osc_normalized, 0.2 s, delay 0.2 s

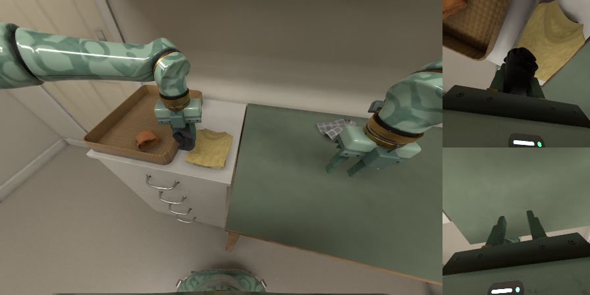R 387 -302 934, -1 1 -100, -21 -98 0, 42. L 515 108 920, -1 -1 -100, 6 -100 1, 35. Base. Head 0 50. Camera 194 -1 1253, 64 0 -77, 0 -100 0

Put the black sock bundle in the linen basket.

[0.000, 0.000, 0.000, 0.000, 0.000, 0.000, 0.24, 0.000, 0.000, 0.000, 0.000, 0.000, 0.000, 0.36, 0.010, 0.086, -0.001, 0.000, 0.000]
